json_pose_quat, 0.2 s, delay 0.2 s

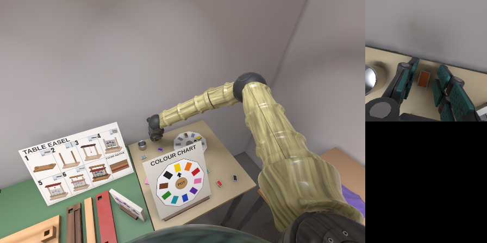R 872 -165 42, 43 0 -90, -2 -100 0, 38. Base. Camera 126 -33 879, 66 -28 -69, -39 -92 0
{"arm": {"position": [0.872, -0.165, 0.042], "rotation": [0.000, 0.975, -0.008, 0.222], "gripper": 0.038}, "base": [0.000, 0.000, 0.000]}

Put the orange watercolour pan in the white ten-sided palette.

{"arm": {"position": [0.871, -0.165, 0.032], "rotation": [0.001, 0.975, -0.012, 0.222], "gripper": 0.014}}
